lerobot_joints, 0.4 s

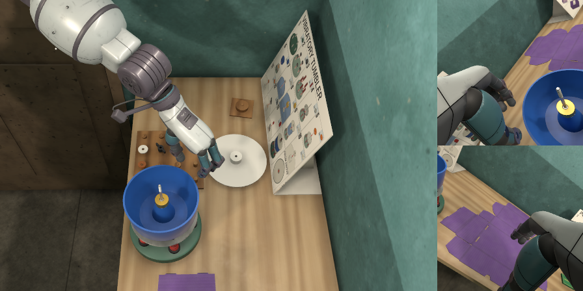R joints 54 42 -37 137 30 -105 55, 563 -149 207, 0 -1 -100, 100 0 0, 119, tips 21 -14 152, 30 130 154, 6 130 154. L joints 127 58 -120 99 92 -34 6, 770 285 212, 2 -1 -100, -83 56 -2, 43, tips 21 -26 153, 33 -90 155, 9 -90 154. Torso joints 494. Base. Camera 756 -258 1098, 7 55 -83, 100 -8 3
{"right_j1.pos": 54.3, "right_j2.pos": 41.5, "right_j3.pos": -36.7, "right_j4.pos": 137.4, "right_j5.pos": 30.1, "right_j6.pos": -104.7, "right_j7.pos": 54.6, "right_grip.pos": 100, "right_thumb_x.pos": 21.4, "right_thumb_y.pos": -13.6, "right_thumb_z.pos": 151.9, "right_index_x.pos": 29.9, "right_index_y.pos": 129.6, "right_index_z.pos": 153.6, "right_middle_x.pos": 5.8, "right_middle_y.pos": 130.3, "right_middle_z.pos": 154.5, "left_j1.pos": 127.2, "left_j2.pos": 58.0, "left_j3.pos": -120.5, "left_j4.pos": 99.2, "left_j5.pos": 91.6, "left_j6.pos": -34.3, "left_j7.pos": 6.4, "left_grip.pos": 36, "left_thumb_x.pos": 21.5, "left_thumb_y.pos": -26.1, "left_thumb_z.pos": 153.3, "left_index_x.pos": 33.4, "left_index_y.pos": -89.8, "left_index_z.pos": 154.9, "left_middle_x.pos": 8.9, "left_middle_y.pos": -90.0, "left_middle_z.pos": 154.4, "t1.pos": 494.5, "forward.pos": 0.0, "left.pos": 0.0, "turn_left.pos": 0.0}

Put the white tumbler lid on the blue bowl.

{"right_j1.pos": 54.1, "right_j2.pos": 41.6, "right_j3.pos": -36.8, "right_j4.pos": 137.4, "right_j5.pos": 30.1, "right_j6.pos": -104.5, "right_j7.pos": 54.6, "right_grip.pos": 100, "right_thumb_x.pos": 21.2, "right_thumb_y.pos": -13.5, "right_thumb_z.pos": 151.9, "right_index_x.pos": 30.0, "right_index_y.pos": 129.5, "right_index_z.pos": 153.6, "right_middle_x.pos": 5.7, "right_middle_y.pos": 130.2, "right_middle_z.pos": 154.5, "left_j1.pos": 116.4, "left_j2.pos": 54.7, "left_j3.pos": -115.5, "left_j4.pos": 83.3, "left_j5.pos": 107.4, "left_j6.pos": -32.5, "left_j7.pos": -18.6, "left_grip.pos": 37, "left_thumb_x.pos": 21.5, "left_thumb_y.pos": -25.8, "left_thumb_z.pos": 152.8, "left_index_x.pos": 33.4, "left_index_y.pos": -90.2, "left_index_z.pos": 154.9, "left_middle_x.pos": 8.9, "left_middle_y.pos": -90.8, "left_middle_z.pos": 154.6, "t1.pos": 495.3, "forward.pos": -0.2, "left.pos": -0.2, "turn_left.pos": 0.0}
